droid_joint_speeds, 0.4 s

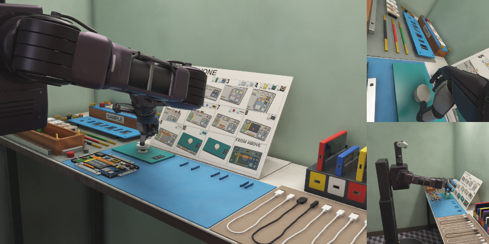R joints 75 10 -96 80 51 -51 44, 538 120 32, 0 -1 -100, 77 64 0, 29, tips 13 11 91, 13 68 92, 6 37 62, -8 34 56, -18 33 50. Torso joints 640. Base. Camera -247 -711 387, 74 63 -24, 65 -76 3

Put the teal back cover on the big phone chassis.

[-0.05, -0.02, -0.01, -0.04, -0.06, 0.02, 0.03, 0.63, 0.000, 0.000, 0.000, 0.000, 0.000, 0.000, 0.000, 0.000, 0.000, 0.000, 0.000, 0.000, 0.000, 0.000, 0.000, 0.000, 0.000, 0.000, 0.000]
